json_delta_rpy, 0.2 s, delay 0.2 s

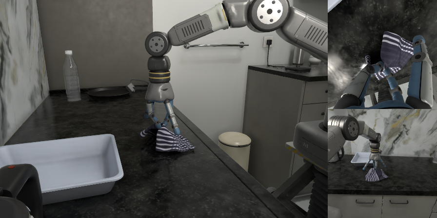R 482 -206 889, 0 0 -100, -95 -31 1, 1, tips 0 -5 125, 83 0 118, 0 10 125, -84 0 118. Camera 636 452 1134, -23 -93 -28, -97 25 -1

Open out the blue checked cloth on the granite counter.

{"arm": {"position": {"x": 18.1, "y": 27.3, "z": 15.7}, "rotation": {"roll": -0.1, "pitch": -0.2, "yaw": 3.2}, "grip": 0.00}}
